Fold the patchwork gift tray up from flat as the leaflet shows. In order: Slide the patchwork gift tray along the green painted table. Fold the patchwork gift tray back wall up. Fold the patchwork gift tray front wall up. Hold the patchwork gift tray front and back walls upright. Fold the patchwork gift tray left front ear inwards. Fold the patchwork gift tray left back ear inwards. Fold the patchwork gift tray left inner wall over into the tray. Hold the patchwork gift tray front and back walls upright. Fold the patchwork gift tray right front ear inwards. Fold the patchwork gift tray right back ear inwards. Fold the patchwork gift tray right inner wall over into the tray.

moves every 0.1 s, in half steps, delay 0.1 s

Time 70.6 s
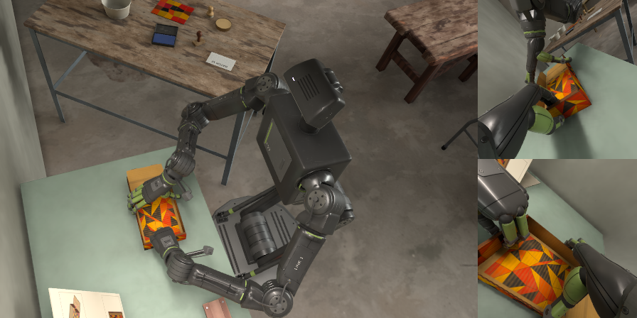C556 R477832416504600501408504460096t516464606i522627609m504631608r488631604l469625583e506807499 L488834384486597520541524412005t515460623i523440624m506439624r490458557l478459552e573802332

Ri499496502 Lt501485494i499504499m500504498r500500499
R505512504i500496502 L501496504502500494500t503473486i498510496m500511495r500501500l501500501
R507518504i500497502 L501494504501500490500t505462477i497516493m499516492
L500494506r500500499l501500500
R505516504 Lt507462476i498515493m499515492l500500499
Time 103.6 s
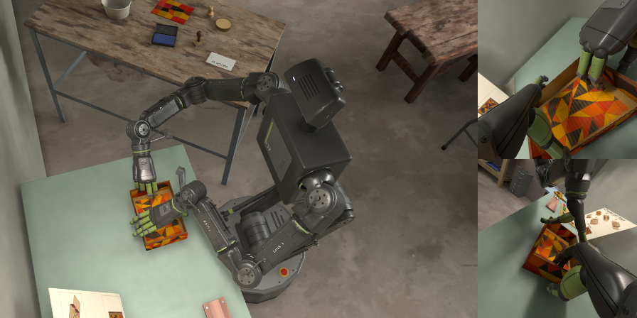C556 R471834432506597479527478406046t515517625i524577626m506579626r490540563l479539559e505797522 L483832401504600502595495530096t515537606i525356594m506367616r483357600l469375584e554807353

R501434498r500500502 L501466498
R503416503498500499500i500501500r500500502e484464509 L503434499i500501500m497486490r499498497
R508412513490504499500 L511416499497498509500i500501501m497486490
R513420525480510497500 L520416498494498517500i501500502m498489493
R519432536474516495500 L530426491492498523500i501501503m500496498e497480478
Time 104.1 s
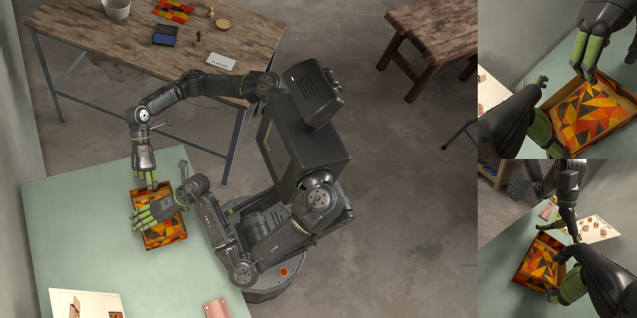C556 R471815434507596474525473407060t515509624i523584625m506584625r490540566l479539560e502790525 L484819401499600500595501531096t515537606i525357594m504356608r482355598l469375584e551803353

R525442538472522495500 L535434482491500527500i502501502m501497499
R529446539474524495500 L542438476491500527500i501500501m501496498
R528448537477522494500 L546440471491500527500m500496497
R518468521484514497500 L546440469491500527500m500495496
R507488504 L542444470492500525500
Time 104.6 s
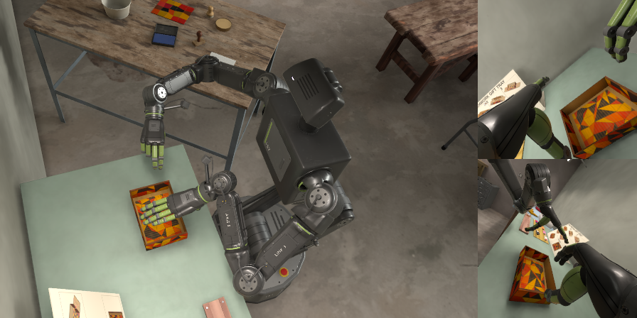C556 R477800443503587451506451413060t515509624i523584625m506584625r490540566l479539560e514789544 L493801395475596491591527530096t515537606i527356596m504350605r482355597l469375584e553799346

L525464481494500517500
L509488492
hold
hold
hold
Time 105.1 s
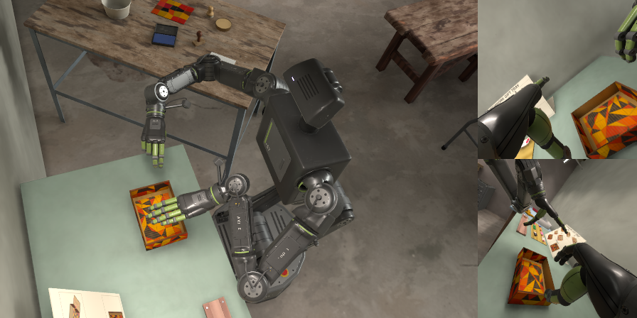C556 R477799443503587450505450413060t515509624i523584625m506584625r490540566l479539560e515789545 L497795392465593488588537529096t515537606i526356597m504347602r482355597l469375584e556798341

hold
R504498499 L503498497
hold
R504498499
hold
hold
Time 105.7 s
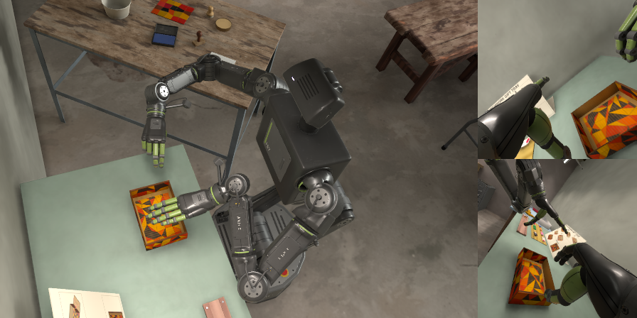C556 R477799443502587450505450413060t515509624i523584625m506584625r490540566l479539560e515789545 L497795392465593488588537529096t515537606i526356597m504347602r482355597l469375584e556798341

hold
hold
hold
hold
hold
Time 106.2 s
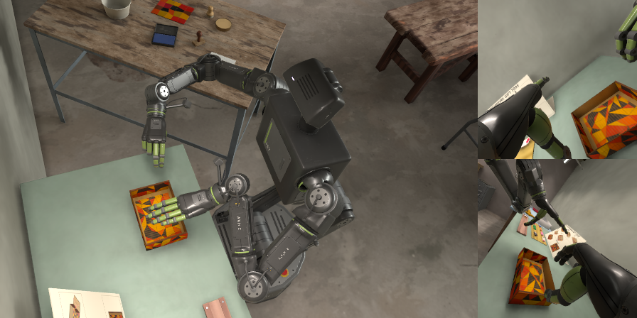C556 R477799443502587450505450413060t515509624i523584625m506584625r490540566l479539560e515789545 L497795392465593488588537529096t515537606i526356597m504347602r482355597l469375584e556798341

done
